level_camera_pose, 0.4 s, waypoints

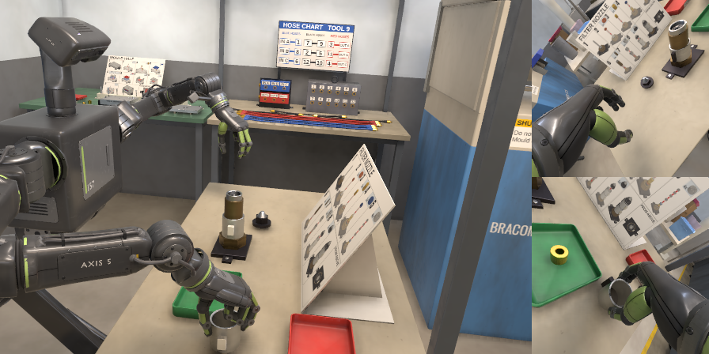R -44 531 637, 0 100 1, 91 0 42, 48, tips 15 16 124, 24 80 125, 7 78 125, -10 42 56, -22 42 51. L -82 393 1272, 1 100 0, -88 1 47, 48, tips 15 -15 124, 24 -78 126, 6 -78 125, -10 -40 66, -22 -40 59. Base. Camera 572, 2 35 94, 100 -6 0
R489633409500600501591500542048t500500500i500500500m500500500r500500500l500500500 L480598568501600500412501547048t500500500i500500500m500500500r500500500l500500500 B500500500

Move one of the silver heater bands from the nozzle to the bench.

R489633409500600501591500542035t500505499i500498500m500498500l501500501 Lt500501500
